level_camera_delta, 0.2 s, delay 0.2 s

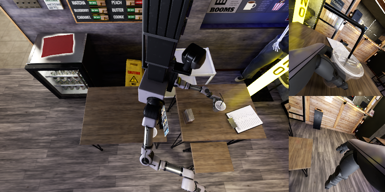R 429 1338 -97, 13 98 15, 86 -3 -51, 96, tips 15 -12 123, 26 105 124, 5 106 125, -16 106 122, -40 102 103. L 778 1403 583, 20 38 -90, -98 0 -21, 76, tips 15 6 125, 24 -86 125, 5 -85 125, -14 -82 122, -35 -80 109. Base. Camera 2200, 1 90 45, 100 -2 0

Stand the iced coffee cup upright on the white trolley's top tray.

R500500500500500500500t500500500i500500500r500500500 L499481500499500500486t500490502i500506500m500504500r500503500l500500500
